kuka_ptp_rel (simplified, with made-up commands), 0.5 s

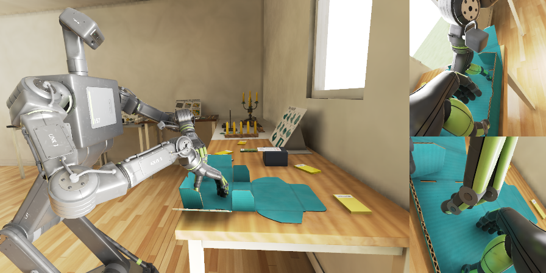R joints 43 31 -58 101 39 -65 22, 493 -62 17, 0 0 -100, 81 59 0, 73, tips 15 4 125, 20 92 126, 4 93 125, -12 94 122, -27 94 108. L joints 54 37 -65 116 58 -63 11, 420 23 93, 3 -6 -100, -50 86 -7, 44, tips 14 -19 124, 21 -77 125, 4 -78 125, -12 -78 122, -27 -80 109. Torso joints 395. Base. Camera 571 -756 360, -12 98 -18, 99 11 -4

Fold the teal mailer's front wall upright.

R: PTP_REL {A1 -0.01, A2 0.02, A3 0.00, A4 0.10, A5 -0.05, A6 -0.05, A7 0.06}
R: GRIP(76.0)
L: PTP_REL {A1 7.58, A2 -0.90, A3 2.16, A4 -4.94, A5 14.42, A6 -5.97, A7 -12.08}
L: GRIP(46.2)
L: SET_thumb({thumb_x 2.6, thumb_y 3.4, thumb_z 1.2})
